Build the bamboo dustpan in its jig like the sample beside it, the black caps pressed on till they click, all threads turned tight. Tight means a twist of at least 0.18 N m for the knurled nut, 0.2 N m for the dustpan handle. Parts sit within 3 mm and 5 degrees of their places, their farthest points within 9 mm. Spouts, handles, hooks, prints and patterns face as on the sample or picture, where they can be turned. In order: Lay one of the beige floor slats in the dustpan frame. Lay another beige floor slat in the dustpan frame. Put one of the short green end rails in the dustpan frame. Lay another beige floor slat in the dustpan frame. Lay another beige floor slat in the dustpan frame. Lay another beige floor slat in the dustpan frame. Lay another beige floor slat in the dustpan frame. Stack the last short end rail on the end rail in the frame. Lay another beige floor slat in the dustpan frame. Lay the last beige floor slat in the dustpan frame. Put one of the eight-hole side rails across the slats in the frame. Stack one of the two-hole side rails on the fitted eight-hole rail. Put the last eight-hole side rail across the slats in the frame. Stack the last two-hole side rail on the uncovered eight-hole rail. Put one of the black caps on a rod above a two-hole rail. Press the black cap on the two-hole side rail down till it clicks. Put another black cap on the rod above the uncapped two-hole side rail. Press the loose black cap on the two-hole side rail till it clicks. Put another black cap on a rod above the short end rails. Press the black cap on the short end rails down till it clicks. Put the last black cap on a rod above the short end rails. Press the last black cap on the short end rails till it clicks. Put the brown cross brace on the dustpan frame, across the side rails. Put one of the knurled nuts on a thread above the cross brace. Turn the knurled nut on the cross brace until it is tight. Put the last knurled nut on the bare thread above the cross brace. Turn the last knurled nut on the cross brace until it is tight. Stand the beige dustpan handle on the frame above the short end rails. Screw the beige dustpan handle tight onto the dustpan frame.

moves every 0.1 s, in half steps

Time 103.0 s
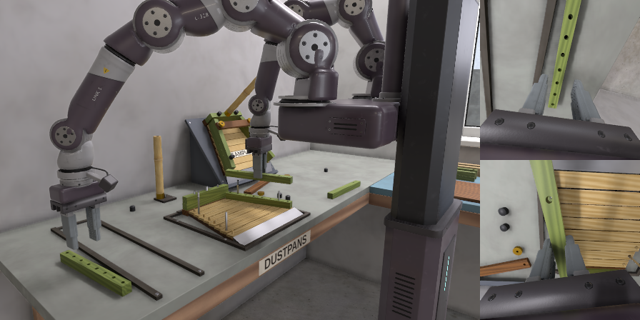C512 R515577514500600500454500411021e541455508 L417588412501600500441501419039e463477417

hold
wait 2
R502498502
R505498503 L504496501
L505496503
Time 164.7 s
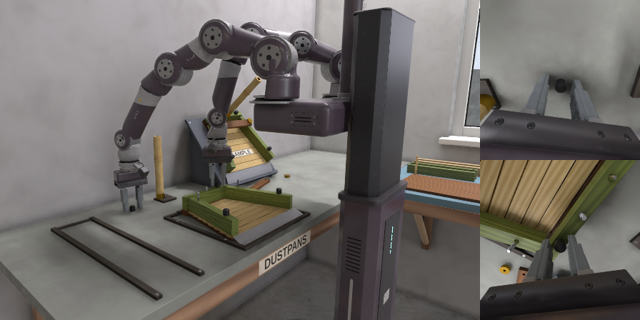C512 R480587526500600500400500493027e509467530 L412604508500600500417500444036e454492493

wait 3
R502498500
hold
R502496500
hold
hold
R502496500500500500513 L502496500500500500464
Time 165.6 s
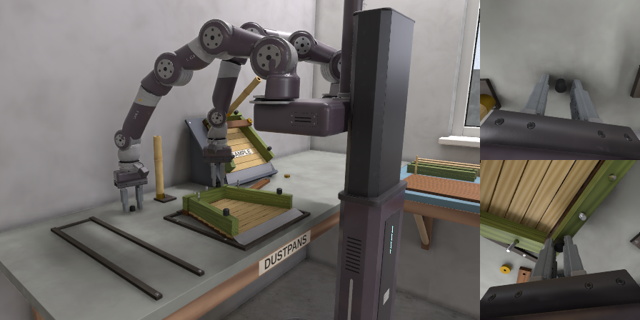C512 R480587526500600500400500493016e509466530 L412604508500600500417500444036e454492493

hold
hold
hold
R502492502 L504494501
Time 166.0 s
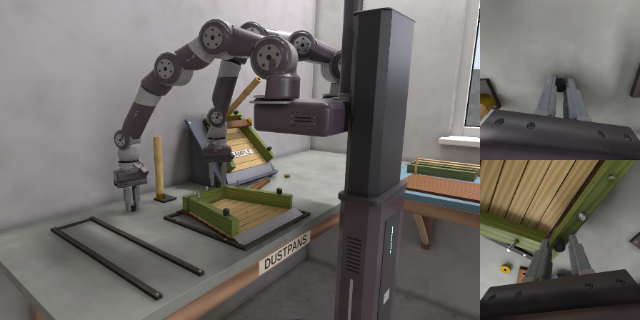C512 R480587526500600500400500493029e509466530 L412604508500600500417500444016e454492493

R502478502 L504482501
R518466511500492500515 L510464500
R544462528500482500500 L522446498
R572462545500472500500 L546438497
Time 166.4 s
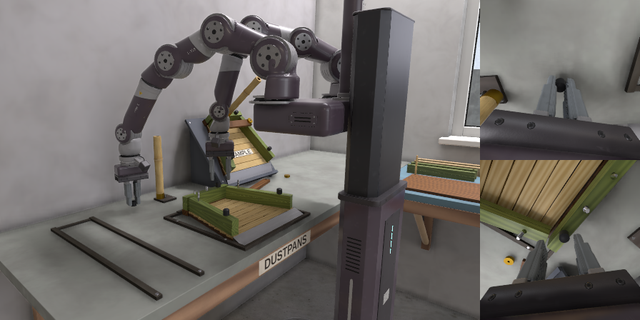C512 R483581528500600500401500487044e511460532 L413598508500600500417500444016e455485493

R589466558500464500500 L575442497500500500500
R596468562500462500500 L593452496
R597470566500460498500 L601460494
R591472568500462498500 L600468492
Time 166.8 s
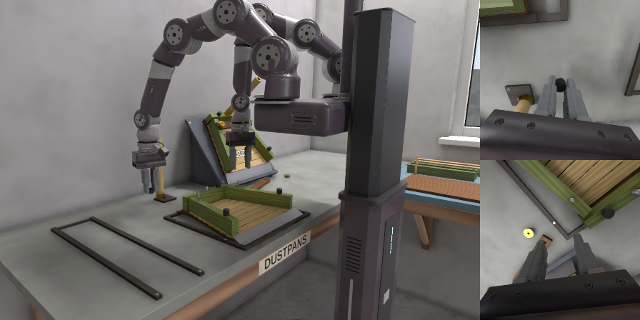C512 R502575541499600500408499461044e516449541 L430587508499600500417499444016e462469494

R583476567500464498500 L596472493
R580478566500464498500 L595474493
R582478571502464500500 L595474493
R583478577502464500500 L593474494
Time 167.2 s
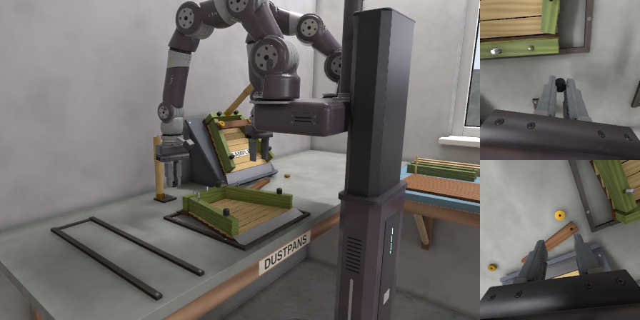C512 R519571556499600500421499439044e524444555 L449582507499600500417499444016e471458495

R582478582502462500500 L580478494
R582482584500462500500 L564482495
R577486589500464500500 L542490498
R571492592502464498500 L524494499
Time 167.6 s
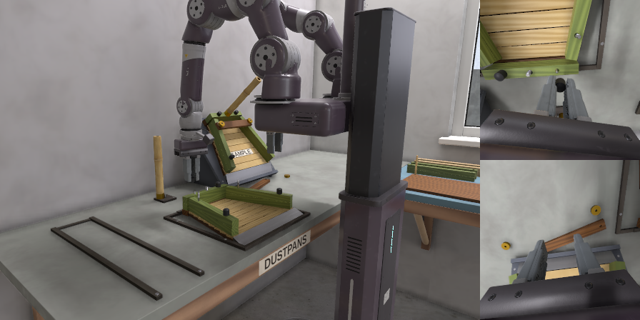C512 R535567573499600499440499420044e537440573 L462578506499600500417500444016e478453496

R566504595502464498500 L514496499
R560516596502466500500
R552530596502468500500
R543544595502468500500 L500500498
